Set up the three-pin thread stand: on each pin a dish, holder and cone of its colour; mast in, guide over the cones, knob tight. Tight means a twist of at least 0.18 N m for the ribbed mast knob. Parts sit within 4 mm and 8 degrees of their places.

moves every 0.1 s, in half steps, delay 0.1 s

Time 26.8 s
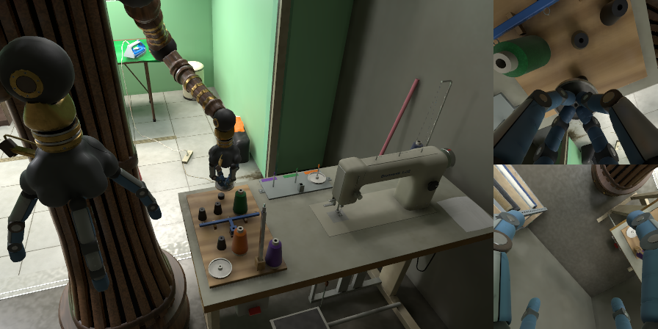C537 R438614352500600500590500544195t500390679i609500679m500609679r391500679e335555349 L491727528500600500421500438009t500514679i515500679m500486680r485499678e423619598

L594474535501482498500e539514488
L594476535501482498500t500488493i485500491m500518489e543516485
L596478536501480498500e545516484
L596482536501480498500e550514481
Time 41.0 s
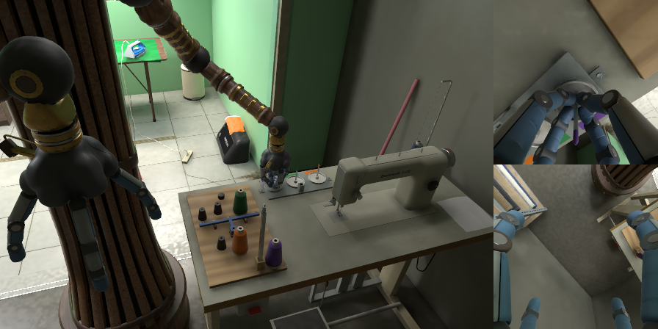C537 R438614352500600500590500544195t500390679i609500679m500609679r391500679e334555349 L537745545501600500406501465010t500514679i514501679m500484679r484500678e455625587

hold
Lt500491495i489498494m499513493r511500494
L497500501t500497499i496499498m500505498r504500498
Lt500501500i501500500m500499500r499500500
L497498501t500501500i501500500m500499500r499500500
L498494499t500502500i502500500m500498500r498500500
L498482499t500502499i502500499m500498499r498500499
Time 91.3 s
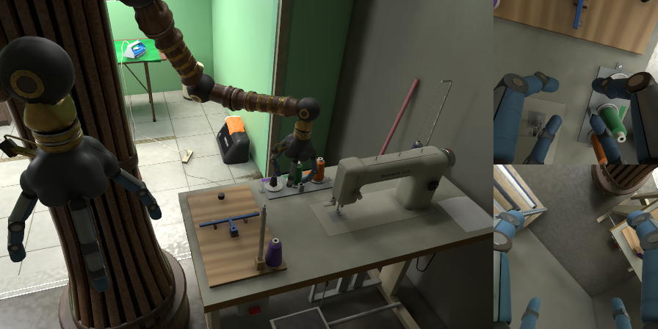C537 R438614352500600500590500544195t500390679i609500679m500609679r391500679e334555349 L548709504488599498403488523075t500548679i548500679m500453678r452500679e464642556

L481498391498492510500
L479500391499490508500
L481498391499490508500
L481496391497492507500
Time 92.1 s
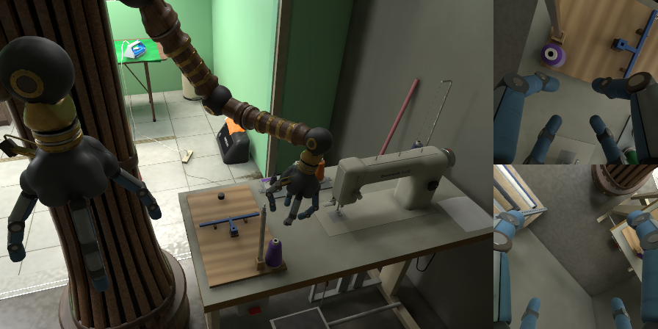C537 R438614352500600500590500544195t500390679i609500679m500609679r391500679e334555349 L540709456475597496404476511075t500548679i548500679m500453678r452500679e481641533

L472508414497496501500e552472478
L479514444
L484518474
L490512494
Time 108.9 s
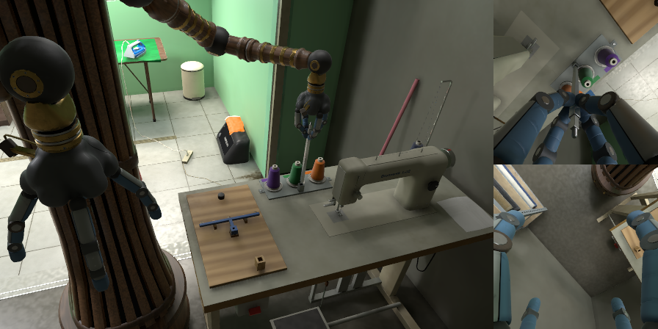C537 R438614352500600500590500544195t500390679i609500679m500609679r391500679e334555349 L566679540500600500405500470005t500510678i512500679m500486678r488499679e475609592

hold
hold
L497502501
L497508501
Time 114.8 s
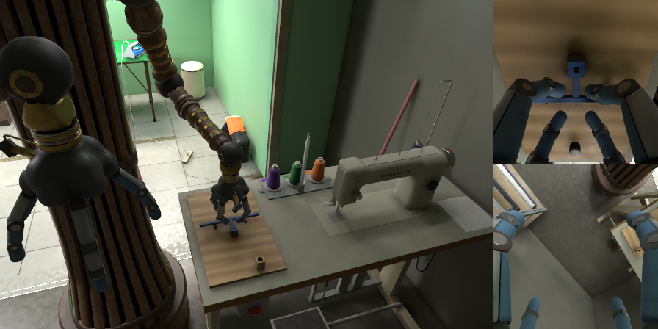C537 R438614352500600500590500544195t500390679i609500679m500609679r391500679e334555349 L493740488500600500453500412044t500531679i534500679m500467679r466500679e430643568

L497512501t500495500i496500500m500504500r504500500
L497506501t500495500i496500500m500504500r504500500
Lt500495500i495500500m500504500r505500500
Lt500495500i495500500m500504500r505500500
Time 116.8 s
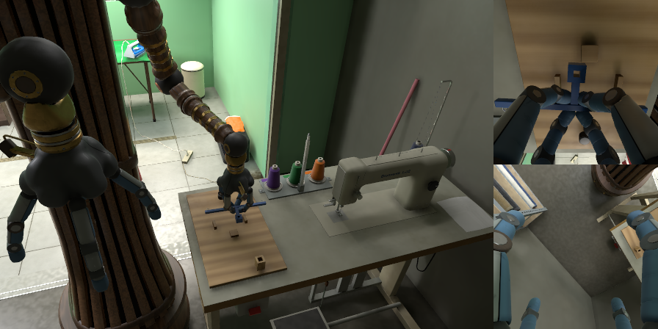C537 R438614352500600500590500544195t500390679i609500679m500609679r391500679e334555349 L500730497500600499453500412013t500516678i520499677m498483675r483496676e431639575

L550432569498500499500e506480528
L550430569e508480529
L549428567498500499500t500480488m507517490r520511488e511480526
L548428569e514480525
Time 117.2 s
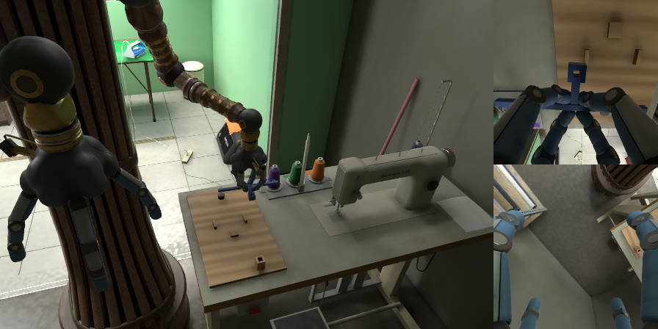C537 R438614352500600500590500544195t500390679i609500679m500609679r391500679e334555349 L511715512500600498453498412013t500516678i520500677m498483676r483497676e432634582

L549428567e518480524
L550428565498500499500i472501482m507516490r519512488e523478524
L550428563e528478522
L553428562m508515491r519513488e534476522
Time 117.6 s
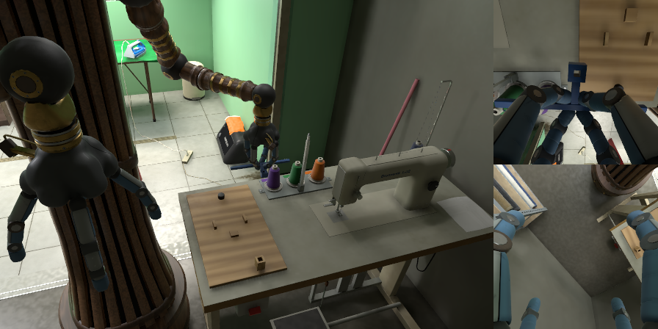C537 R438614352500600500590500544195t500390679i609500679m500609679r391500679e334555349 L523699527500600497453497412013t500516678i520500677m498484676r483497676e436629587

L556428559499500497500e541474523
L561430558e545472522
L564432555498500499500t500479487i472501481m509514492r519513488e552468521
L570434551e560464517
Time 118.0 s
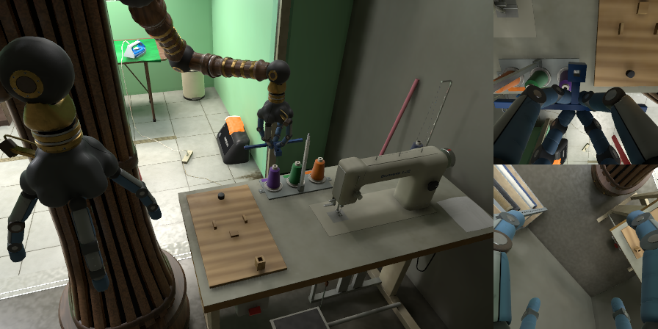C537 R438614352500600500590500544195t500390679i609500679m500609679r391500679e334555349 L536684540501600495453496412013t500516678i520500677m499484676r483498676e445623592

L574440551i471501481r518514489e566462518
L579448546e569460515
L578460537499500497500m509513493r518515489e566462507
L570472530
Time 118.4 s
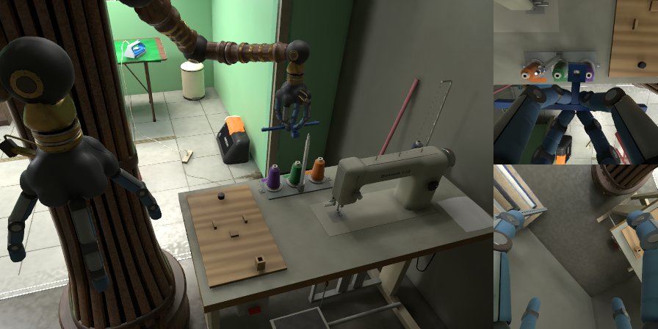C537 R438614352500600500590500544195t500390679i609500679m500609679r391500679e334555349 L553672550500600495453495412013t500516678i520500677m499484676r482498676e460614595

L546492518
L522506509i471501480m510513492
L503506503
L497500503t500478486
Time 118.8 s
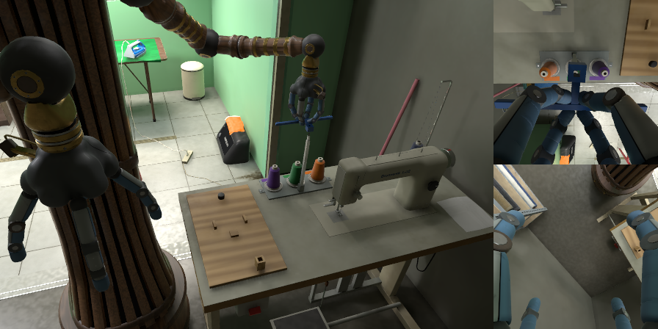C537 R438614352500600500590500544195t500390679i609500679m500609679r391500679e334555349 L563671553501600494453495412013t500516678i520500677m499483676r482498677e465612595

Lm511512493
hold
L496500500500498500500
L496506500501492503500
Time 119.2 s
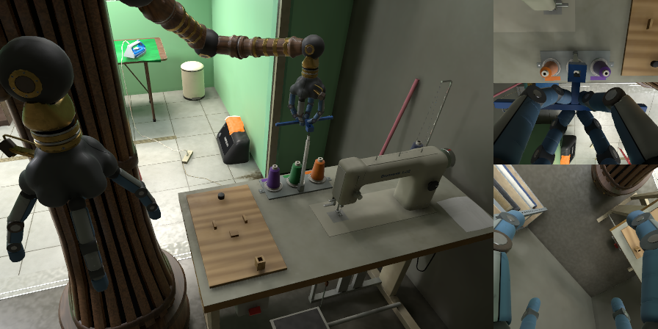C537 R438614352500600500590500544195t500390679i609500679m500609679r391500679e334555349 L563671553501600494453496412013t500516678i520500677m499483676r482498677e465612595

L495514502502486507500
L496520500i470502480m512511494r517514489
L496524500499496502500
L496526500
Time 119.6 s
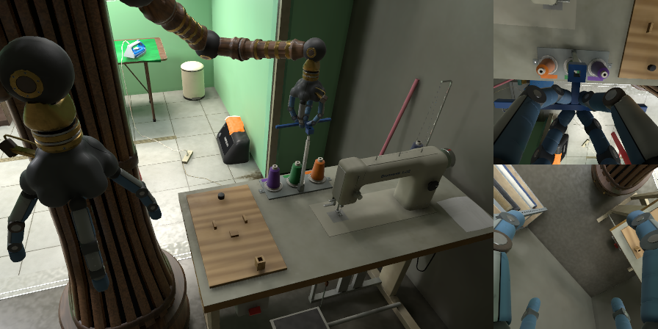C537 R438614352500600500590500544195t500390679i609500679m500609679r391500679e334555349 L562675553498600495459494409013t500516678i520500677m499483676r482498677e466614593

L495528502i471502481
L496524500
L497516501
L497506501
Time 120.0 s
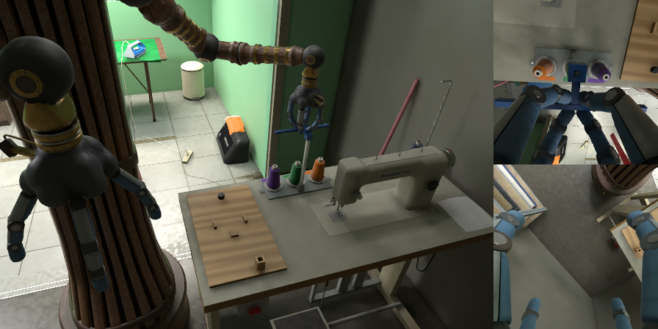C537 R438614352500600500590500544195t500390679i609500679m500609679r391500679e334555349 L562681553498600495460494409013t500516678i520500677m499483676r482498677e465616592

hold
L497498501
hold
Lt500483490i478502487m504508496r513505493
Lt500494497i492501496m503503499r504504498
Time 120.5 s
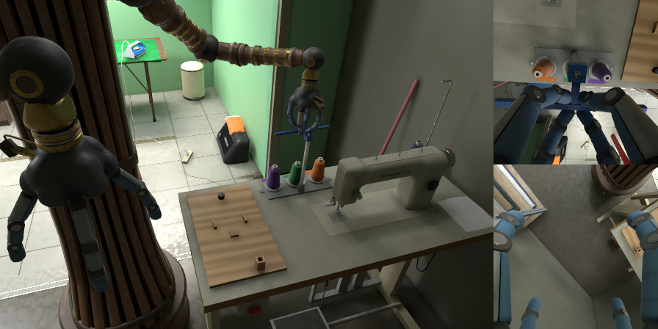C537 R438614352500600500590500544195t500390679i609500679m500609679r391500679e334555349 L562682553498600495460494409014t500516678i520500677m499483676r482497677e465616592

L497496501t500501500i501500500m500499500r500501500
L497494501t500501500r499501500
L496492500t500502500i501500500m501498500r498501500
L496482500t500502499i501500499m501497499r497501499
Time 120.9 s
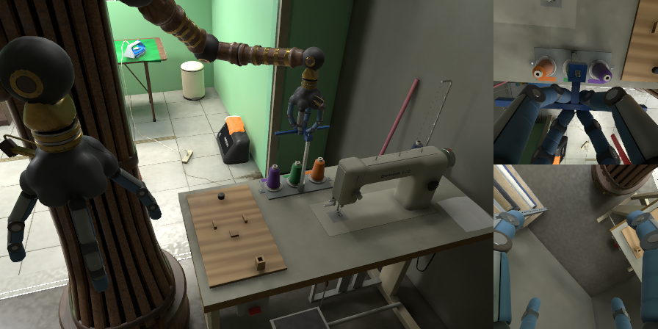C537 R438614352500600500590500544195t500390679i609500679m500609679r391500679e334555349 L562681553498600495460494409017t500519679i523500678m498482676r481497677e465615592

L494470500t500507499i505500499m501493500r493501500
L482458497t500515499i513500500m501486501r486502501
L464452494t500518500i518500501m501482503r482502502
L434456487i513500501
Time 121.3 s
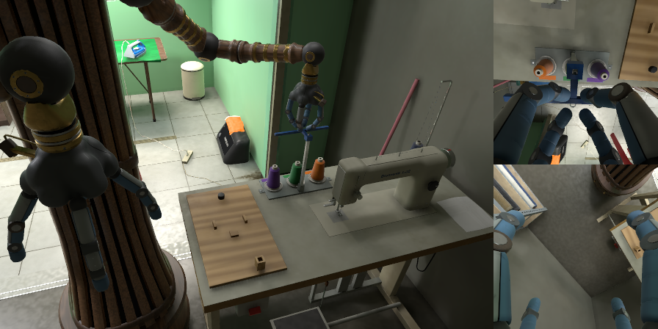C537 R438614352500600500590500544195t500390679i609500679m500609679r391500679e334555349 L560674553498600495460494409038t500530678i531500678m499472677r471499677e462614594

L410466477i506500501r493501501
L398486470502500501500i501500501
L395506467
L397526466i499500500e427528495
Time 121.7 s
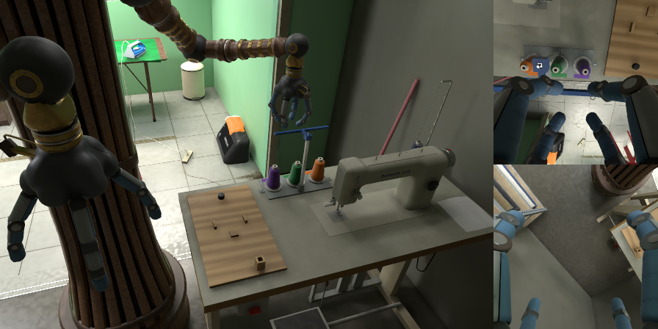C537 R438614352500600500590500544195t500390679i609500679m500609679r391500679e334555349 L538670546499600496459496409058t500539678i540500679m500461679r461500678e447620595

L404542466501500503500e426526492
L408554466502500501500e428526486
L412562467e428522486
L416568469502500501500e432516488
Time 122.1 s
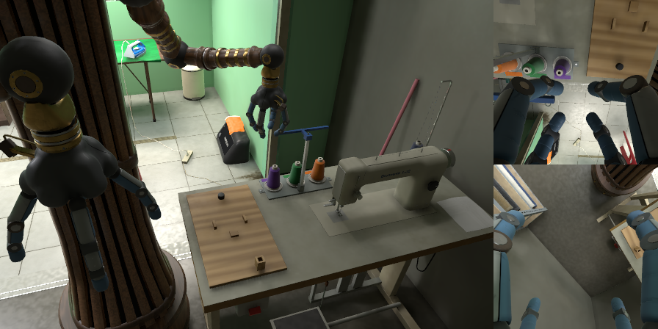C537 R438614352500600500590500544195t500390679i609500679m500609679r391500679e334555349 L519681539500600497459497409058t500539678i539500679m500461679r461500678e429625593

L419570470e438510488
L423574472e444506491
L426576475502500501500e447502492
L430578476e454500492
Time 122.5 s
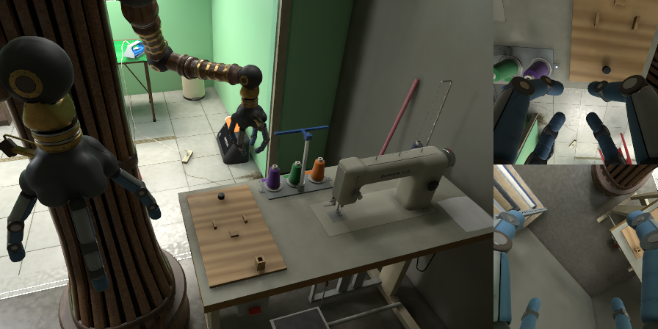C537 R438614352500600500590500544195t500390679i609500679m500609679r391500679e335555349 L502698532500600499460499408058t500539678i539500679m500461679r461500678e415626591

L432580475e458500492
L434584476500500500500e462502492
L435586479e468502489
L442584483e477504489
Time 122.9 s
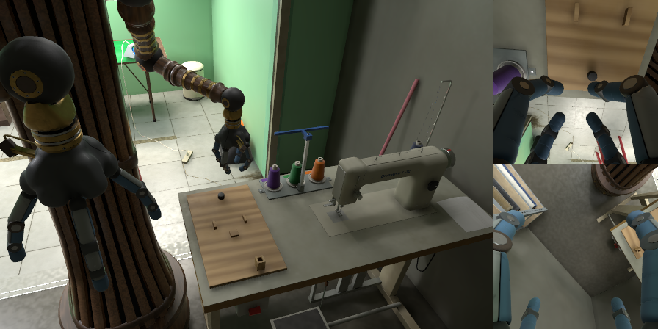C537 R438614352500600500590500544195t500390679i609500679m500609679r391500679e335555349 L490714528500600500460500409058t500539678i539500679m500461679r461500678e407626589

L453578488500500500500e484508487
L472558493e494510489
L486536497
L494516500
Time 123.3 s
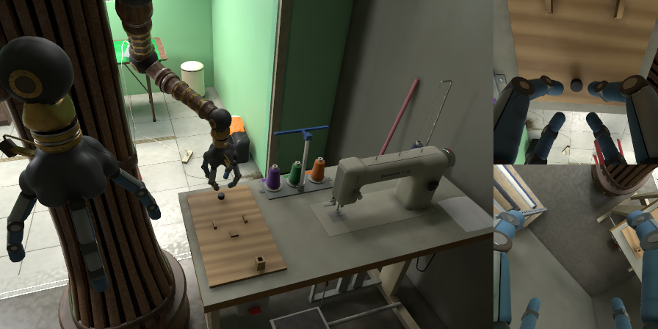C537 R438614352500600500590500544195t500390679i609500679m500609679r391500679e335555349 L482729525500600501460501409058t500539678i539500679m500461679r461500678e404627587

hold
L499498502
hold
L497500501t500498500i497500500m500503500r502500500
L497510501t500496500i495500500m500505500r504500500
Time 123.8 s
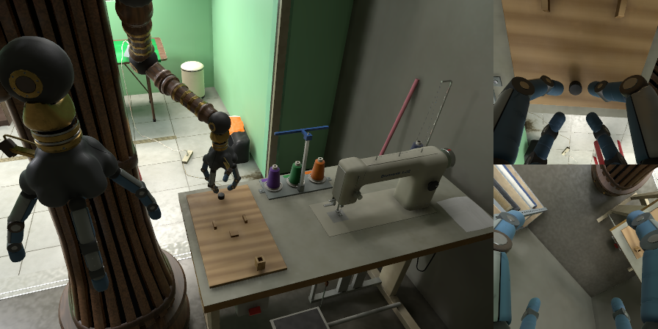C537 R438614352500600500590500544195t500390679i609500679m500609679r391500679e335555349 L482731525500600500460500409056t500538678i538500679m500463679r462500678e404628587

L499520502i495500500m500505500
L499536502500502500500t500496501i495500500m500505500r504500501
L500548500t500496501i495500500m500505500r504500501
L499546502t500496500i495500500m500505500r505500500e511510489
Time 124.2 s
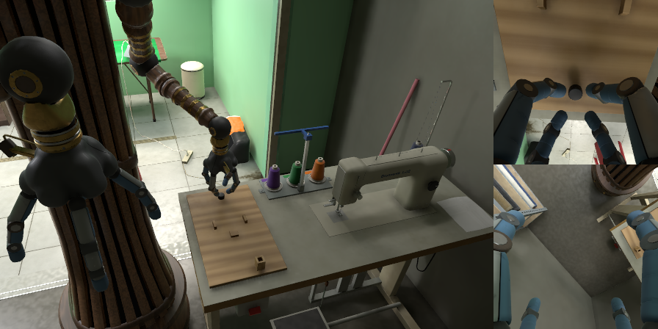C537 R438614352500600500590500544195t500390679i609500679m500609679r391500679e335555349 L482738525500600500459500409046t500534679i533500679m500468679r466500679e405630584

L499532502t500494500i495500500m500505500r506500500e509506495
L497520501t500494500i495500500m500505500r506500500
L497514501t500495500i494500500m500505500r506500500
Lt500494500i494500500m500505500r506500500
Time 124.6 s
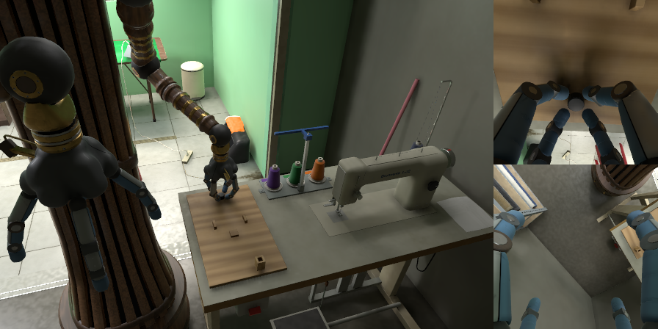C537 R438614352500600500590500544195t500390679i609500679m500609679r391500679e335555349 L482744525500600500459500409034t500527679i527500679m500474679r473500679e406631583

Lt500495500i494500500m500506500r506500500
Lt500495500i494500500m500506500r506500500
Lt500494500i494500500m500506500r506500500
Lt500498499i497500499m500503499r503500499
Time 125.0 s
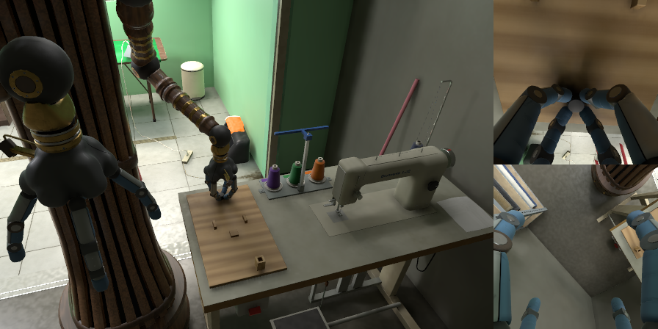C537 R438614352500600500590500544195t500390679i609500679m500609679r391500679e335555349 L482744525500600500459500409023t500521680i521500680m500478680r478500681e406631583

Lt500494496i490500494m500510494r510500494
Lt500489493i482500489m500518489r518500489
Lt500485492i478500487m500521487r522500487
Lt500486492i479500488m500520488r521500488
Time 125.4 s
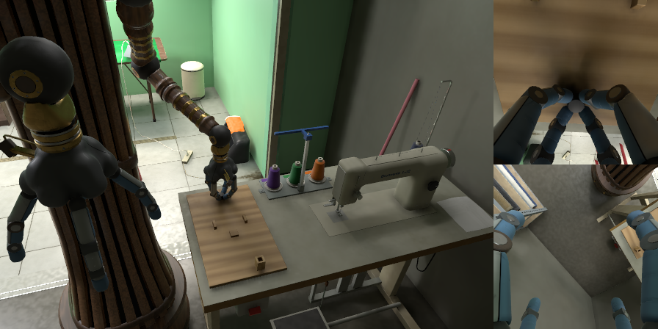C537 R438614352500600500590500544195t500390679i609500679m500609679r391500679e335555349 L482744525500600500459500409021t500521679i520500679m500480679r479500679e406631583

hold
hold
L500490500
L504478500
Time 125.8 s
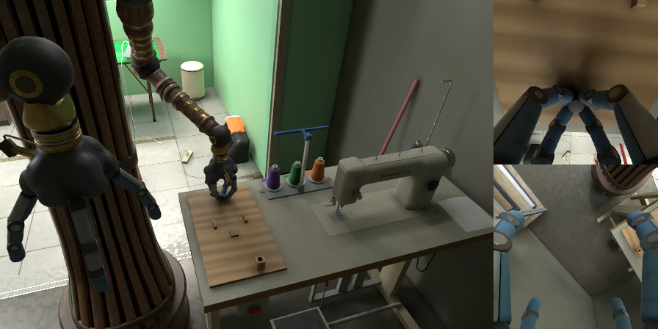C537 R438614352500600500590500544195t500390679i609500679m500609679r391500679e335555349 L482743525500600500459500409021t500520678i520500679m500480678r480500679e406631583

L522464498
L545452494498498499500e525508497
L565438489498496499500e537516489
L576428487500494500500e543524478
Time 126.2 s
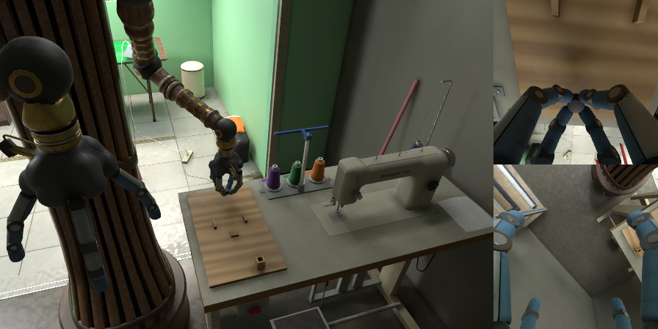C537 R438614352500600500590500544195t500390679i609500679m500609679r391500679e335555349 L491733524500600499460500408021t500520678i520500679m500480678r480500679e410632583

L579422484500490500500e546530471
L578422488502486501500e548532465
L577420490503484499500e550532460
L576418492501484498500e552530456
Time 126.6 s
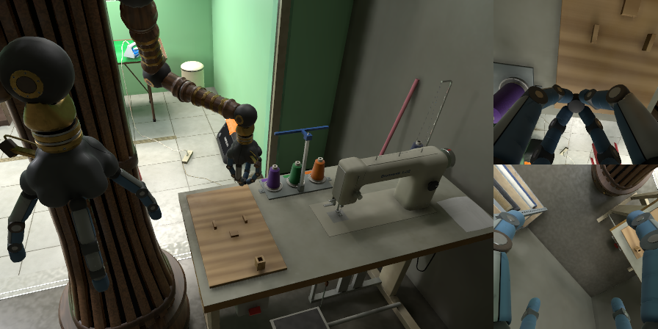C537 R438614352500600500590500544195t500390679i609500679m500609679r391500679e335555349 L511714520500600500470500404021t500520678i520500679m500480678r480500679e420639576

L574416497501484498500e557530454
L575416500501484498500e562528452
L576418504500484500500e570524453
L574420510502484501500e575516459
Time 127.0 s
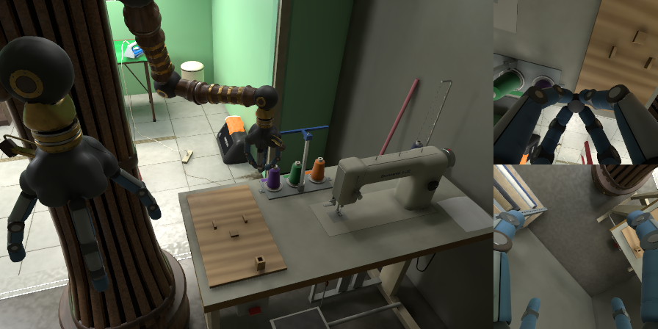C537 R438614352500600500590500544195t500390679i609500679m500609679r391500679e334555349 L526698521500600499481499402021t500520678i520500679m500480678r480500679e433644566

L571424515503486499500e578506473
L569428521501486498500e580484504
L572430531501486498500e592452549
L577430539501484496500e597430571
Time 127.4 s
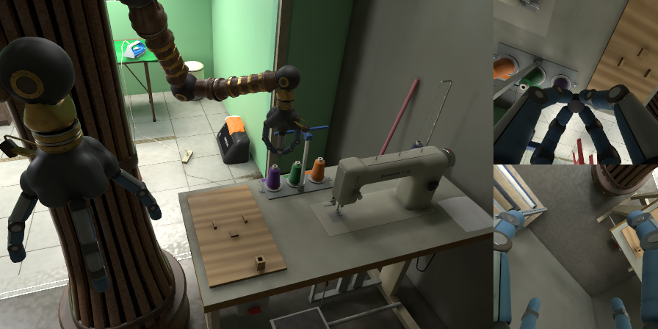C537 R438614352500600500590500544195t500390679i609500679m500609679r391500679e334555349 L542682525499600500491500400021t500520678i520500679m500480678r480500679e451640568

L580436549501486496500e588436554
L579442555501490498500e577446535
L575456555499492497500e566434545
L567472554e557416563
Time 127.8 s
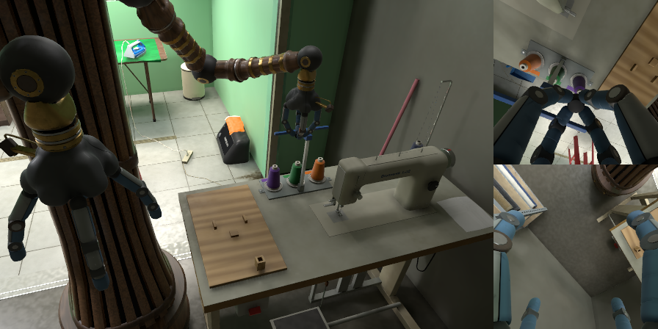C537 R438614352500600500590500544195t500390679i609500679m500609679r391500679e334555349 L560671536499600500500500400021t500520678i520500679m500480678r480500679e468626579

L545490544e537434547
L521504528e517472517
L506508513
Li479499487m499519489r520501488
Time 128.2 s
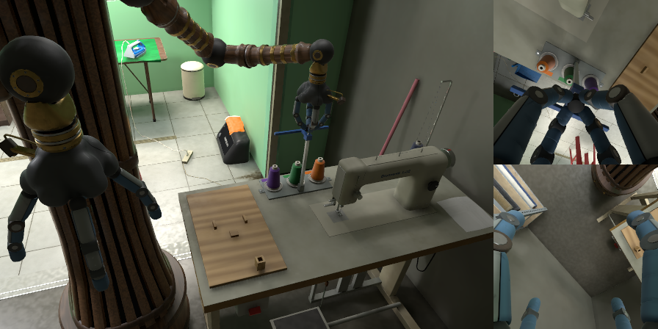C537 R438614352500600500590500544195t500390679i609500679m500609679r391500679e334555349 L567670542500600500500500400021t500520678i520500679m500480678r480500679e473618585

hold
hold
hold
hold
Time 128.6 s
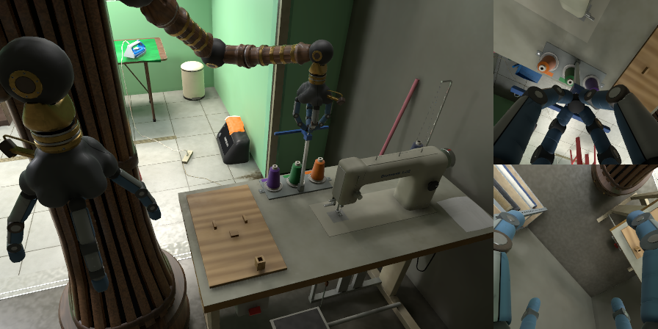C537 R438614352500600500590500544195t500390679i609500679m500609679r391500679e334555349 L567671542500600500500500400021t500520678i520500678m499480678r479500679e473618585

L495506502
L495514502
L496516500
L496514500500502500500
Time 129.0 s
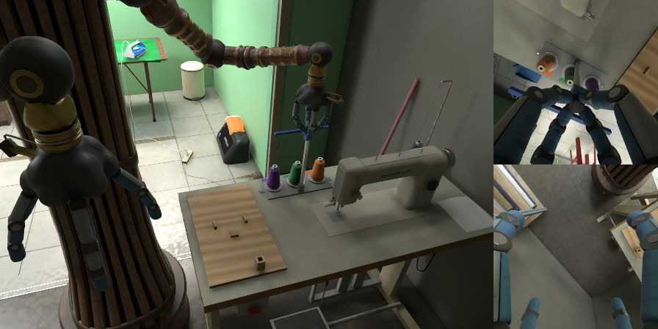C537 R438614352500600500590500544195t500390679i609500679m500609679r391500679e334555349 L566673542500600500500500400021t500520678i520500678m499480678r479500679e472619585

L497508501500522500500
L497502501500548500500
L497498501500574500500i480500489m501519489r521500488
L497498501500594500500
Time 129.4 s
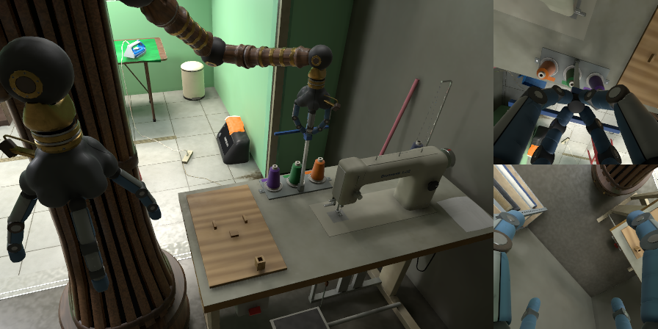C537 R438614352500600500590500544195t500390679i609500679m500609679r391500679e334555349 L566675542500600500467500406021t500520678i519499678m499480679r479500679e473615588

L497498503501604498500
L497498501501606498500
L497498501500604500500
L496498500500604500500
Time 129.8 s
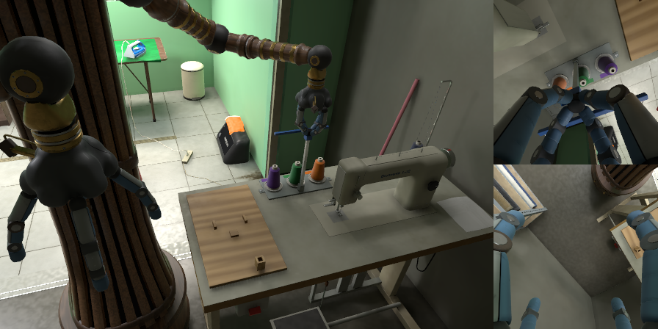C537 R438614352500600500590500544195t500390679i609500679m500609679r391500679e334555349 L566675542501600500410501457021t500520678i520499678m499480679r479500679e476604595

L496498500500604500500
L497498501500602500500
L497498501500598500500t500487493i480501489m501520489
L497498501500596500500
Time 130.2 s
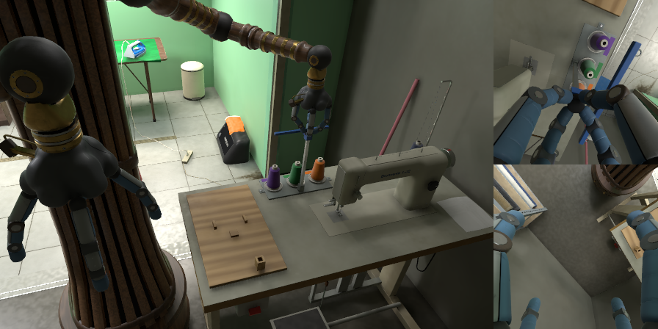C537 R438614352500600500590500544195t500390679i609500679m500609679r391500679e334555349 L566675542501600500405501532021t500520678i520499678m499480679r479500679e479594600

L496498500500596500500e514480503
L495498502502596501500e507496498
L495498502500594500500e503502497
L497498501500594500500e504502495
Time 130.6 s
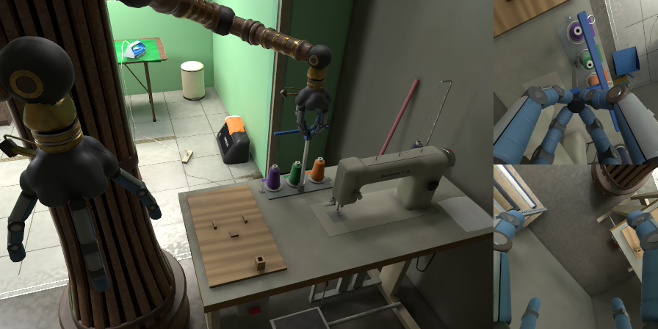C537 R438614352500600500590500544195t500390679i609500679m500609679r391500679e334555349 L566675542501600499458501591021t500520678i520500679m499480679r479500679e479591601

L497498501501596498500e506502496
L497498501503596499500e506502496
L495498502502594501500e506502496
L496498500500594500500e506500496
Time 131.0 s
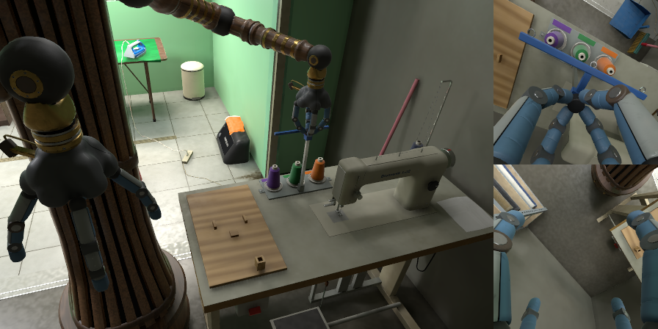C537 R438614352500600500590500544195t500390679i609500679m500609679r391500679e334555349 L566675542500600500520500598021t500520678i520500679m500480678r479500679e479592601

L497498503500596500500e503500497
L497498503501596498500e506500496
L497498501501594498500e506500496
L497498501501594498500i480502488m502519489r521499488e506502496
